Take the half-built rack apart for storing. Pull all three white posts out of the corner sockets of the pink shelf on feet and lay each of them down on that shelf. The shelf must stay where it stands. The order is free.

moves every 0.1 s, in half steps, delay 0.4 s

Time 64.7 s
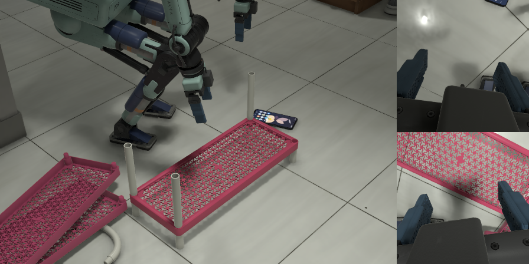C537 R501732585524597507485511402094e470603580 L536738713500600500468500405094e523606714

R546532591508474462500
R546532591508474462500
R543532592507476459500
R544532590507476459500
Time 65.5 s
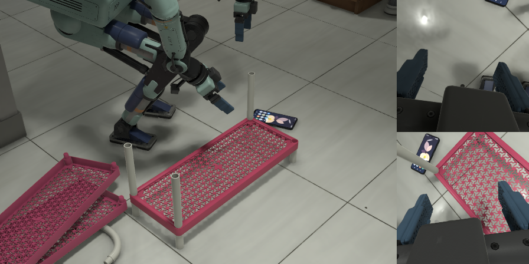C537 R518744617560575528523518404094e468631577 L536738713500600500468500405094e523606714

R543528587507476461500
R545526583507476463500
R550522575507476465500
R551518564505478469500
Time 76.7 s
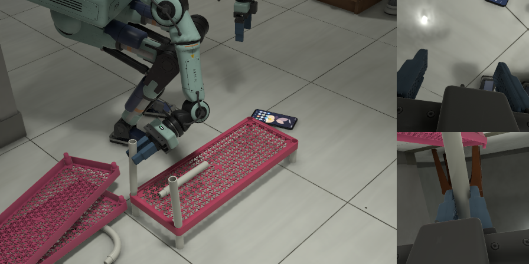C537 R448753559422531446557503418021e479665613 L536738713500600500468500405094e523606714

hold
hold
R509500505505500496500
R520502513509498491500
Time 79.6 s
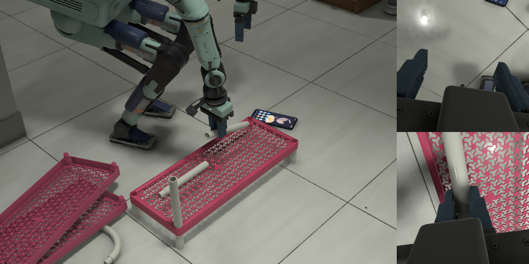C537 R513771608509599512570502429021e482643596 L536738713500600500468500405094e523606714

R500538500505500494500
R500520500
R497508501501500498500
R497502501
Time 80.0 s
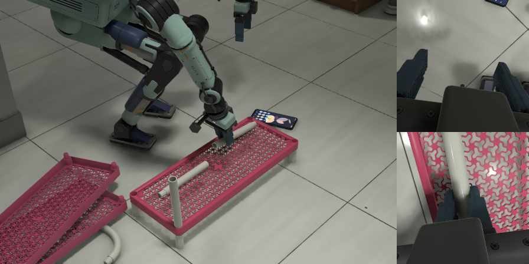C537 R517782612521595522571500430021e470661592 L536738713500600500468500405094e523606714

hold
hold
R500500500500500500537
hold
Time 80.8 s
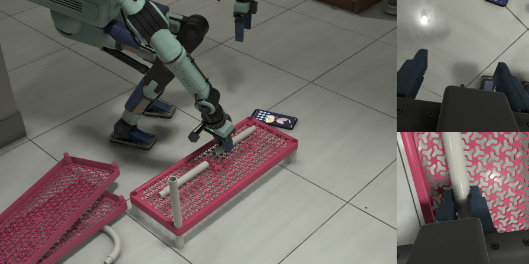C537 R517787612525594525571500430038e465668593 L536738713500600500468500405094e523606714

R500478500495498504500
R496458494487496507500
R490446484481494511500
R479444458472492515500
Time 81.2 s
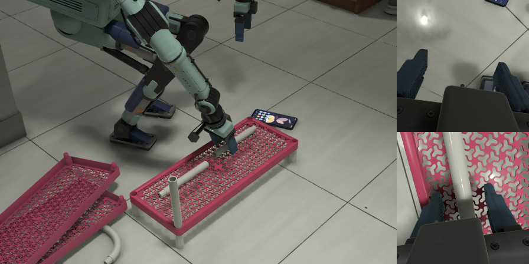C537 R517787612525594524571500430058e465668593 L536738713500600500468500405094e523606714

R469452433468490519500
R459462412462490521500
R456468401461488523500
R452470397460488522500
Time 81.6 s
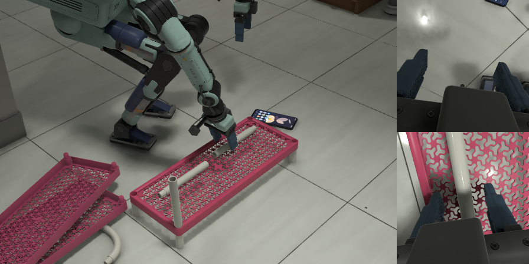C537 R517782611521596519573498431058e473658593 L536738713500600500468500405094e523606714

R452470395459488524500
R452470395459488524500
R454470396459486524500
R452470397459486524500
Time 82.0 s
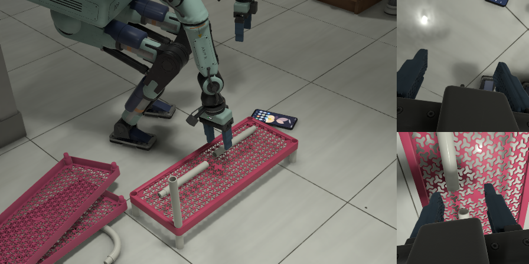C537 R510774598509600500577493437058e484644601 L536738713500600500468500405094e523606714

R453468398460486522500
R453466398459488524500
R453466398459488524500
R456464397459488524500
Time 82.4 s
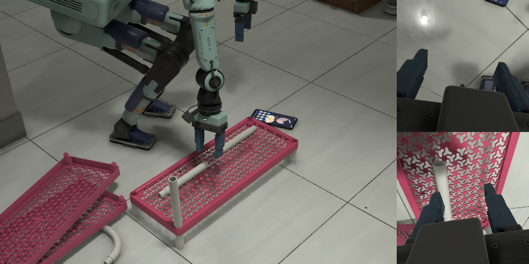C537 R502769579496597476583490445058e489640609 L536738713500600500468500405094e523606714

R455464399460486522500
R457464400460486522500
R457466400460486522500
R460474401460488522500
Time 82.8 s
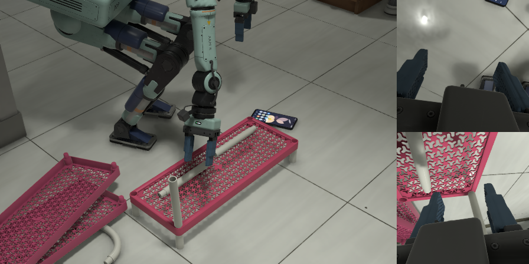C537 R494763561486587453588489454058e491643617 L536738713500600500468500405094e523606714

R465484406461488520500
R471500416463488519500
R475512425469490518500
R484518443475492514500
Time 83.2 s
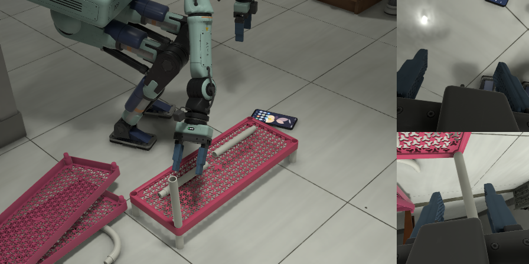C537 R486757543480571432593492464058e489651622 L536738713500600500468500405094e523606714

R489514461482494509500
R495508479
hold
hold
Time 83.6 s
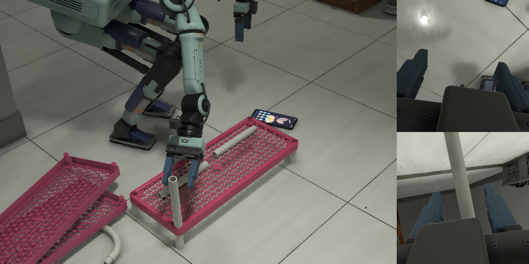C537 R481756528478551417596496472058e481664618 L536738713500600500468500405094e523606714

hold
R500500500500500500460
R500500500500500500460
R500500500500500500462
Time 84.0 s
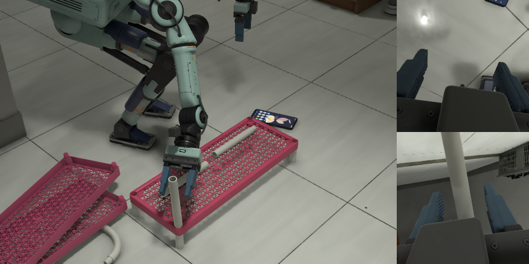C537 R479757522478543413597498475058e475671614 L536738713500600500468500405094e523606714

hold
hold
R500492500
R501482498
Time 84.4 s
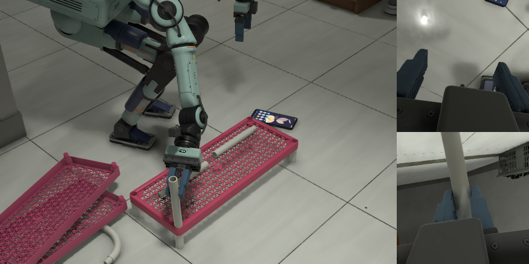C537 R479757522478543413597498475021e475671614 L536738713500600500468500405094e523606714

R499462497
R497450496
R499450497
R498464499
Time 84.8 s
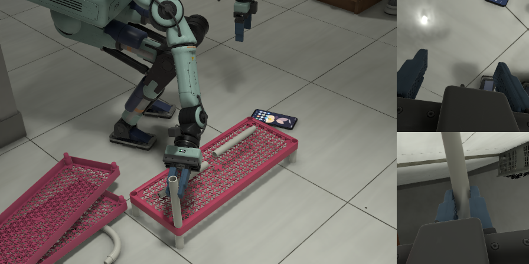C537 R479757522478543413597498475021e475671614 L536738713500600500468500405094e523606714

R498480499
hold
R500498500
hold
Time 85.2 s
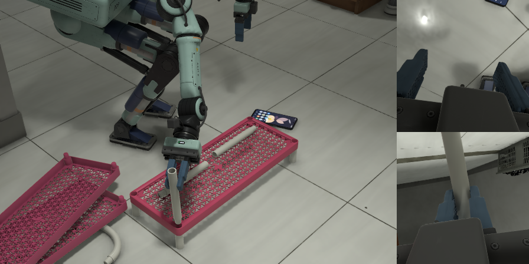C537 R479749522478544413597498475021e481665618 L536738713500600500468500405094e523606714

hold
R504502509504502497500
R508502520509502491500
R518504540516504481500
R523504557522504475500
R529506571525506468500
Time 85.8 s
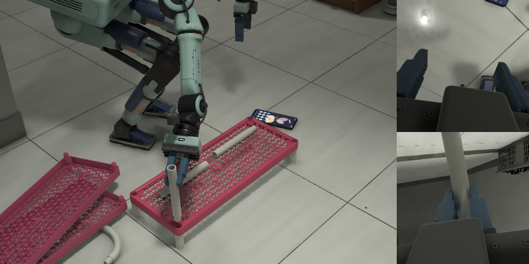C537 R479747522478543413597498475021e482663619 L536738713500600500468500405094e523606714

R531508576529508465500
R530508578529508465500
R532508579531508466500
R532506579531506466500
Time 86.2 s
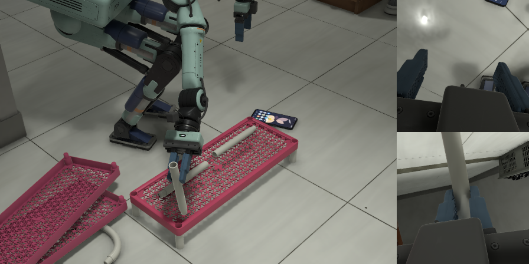C537 R481748528481552417596491473021e486660624 L536738713500600500468500405094e523606714

R534506578532506464500
R534512578532506467500
R536518574533506470500
R537532573537506476500
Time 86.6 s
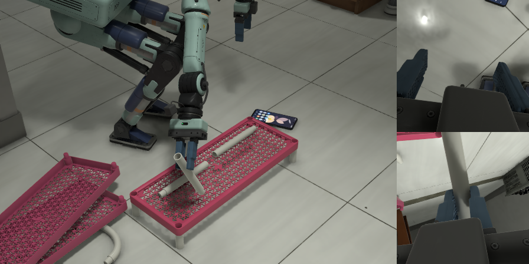C537 R487749541490568428591477466021e490654634 L536738713500600500468500405094e523606714

R539542569539506480500
R540550567543504482500e510476449
R541550566545504482500e505484442
R541550566545502482500e500490437
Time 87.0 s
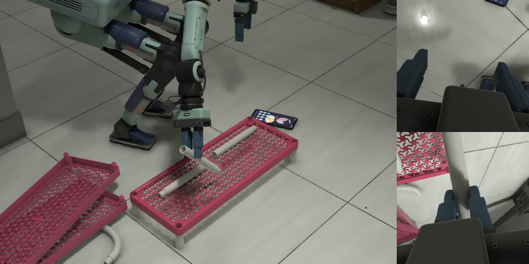C537 R493751555503582443584467457021e491651642 L536738713500600500468500405094e523606714

R542548566544502484500e496494433
R542548566544502484500e491504435
R542548566544504484500
R538548562544504484500
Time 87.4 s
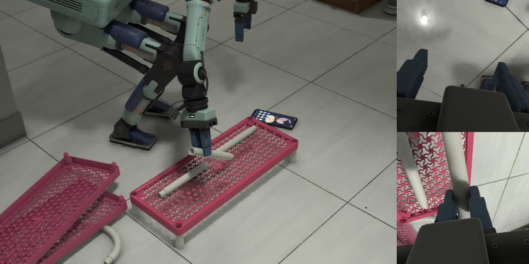C537 R500759567512592464578469446021e493647636 L536738713500600500468500405094e523606714

R535550558543504486500
R527554545539504490500
R517560533534504495500
R507564517531504500500
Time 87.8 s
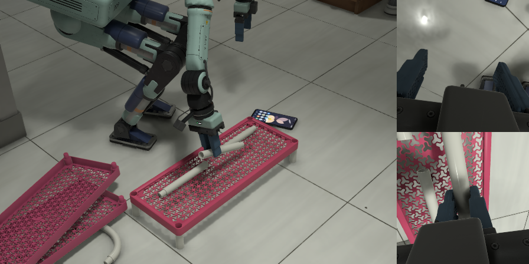C537 R507768578521597489575477438021e492647624 L536738713500600500468500405094e523606714

R502562510528502503500
R498550504521502504500
R498536504514502503500
R501518503
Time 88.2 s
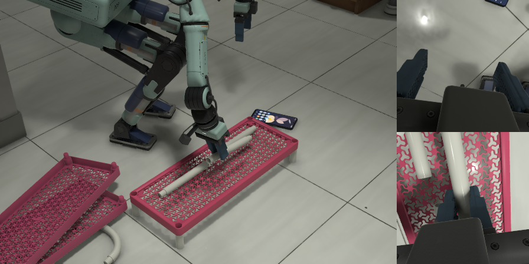C537 R512777587527596512572488432021e486655615 L536738713500600500468500405094e523606714

hold
hold
hold
R500500500500500500537
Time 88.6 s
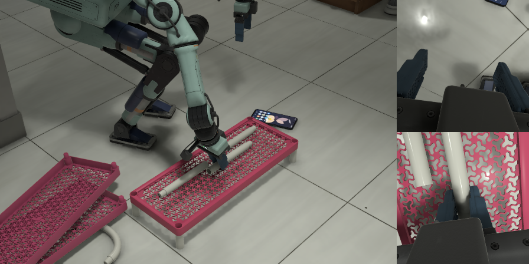C537 R512786588526593525571499430021e474669608 L536738713500600500468500405094e523606714

hold
R500500500
hold
R500498500
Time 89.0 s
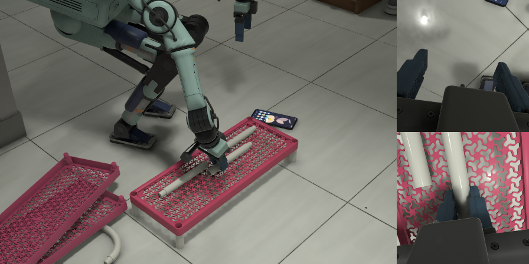C537 R512787588526593526571500429021e472671608 L536738713500600500468500405094e523606714

R500492500
R500482500
R500464500
R500446500
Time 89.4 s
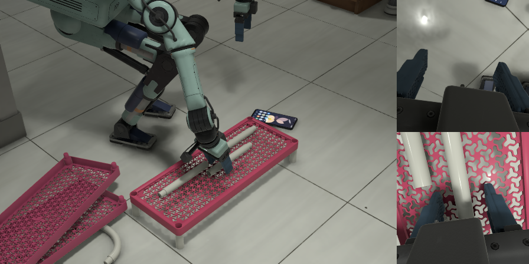C537 R512787588525593526571500429058e472671608 L536738713500600500468500405094e523606714

R495426504
R490412511
R485400517e562392523
R483394520
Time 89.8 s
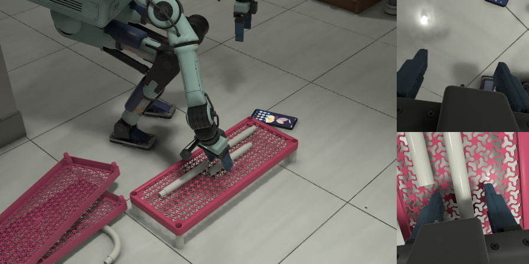C537 R512784588526593526571500429058e475667608 L536738713500600500468500405094e523606714

R481396520
R479402519
R483424516
R488448510
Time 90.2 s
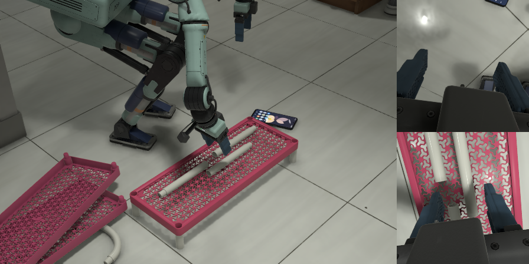C537 R511768590526593526571500429058e486651611 L536738713500600500468500405094e523606714

R495474506
hold
hold
hold
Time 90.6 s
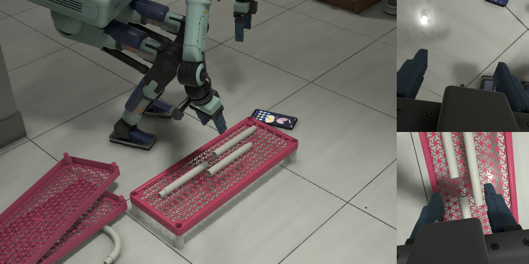C537 R507752593526593525571500429058e493633614 L536738713500600500468500405094e523606714

hold
hold
hold
hold
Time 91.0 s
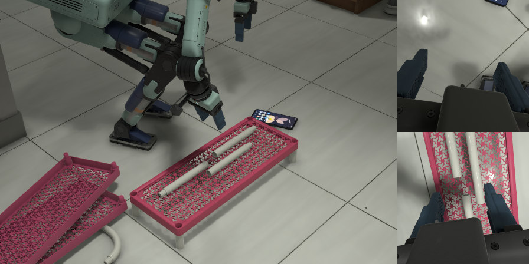C537 R507750594525593526571500429058e493629615 L536738713500600500468500405094e523606714

hold
hold
hold
hold
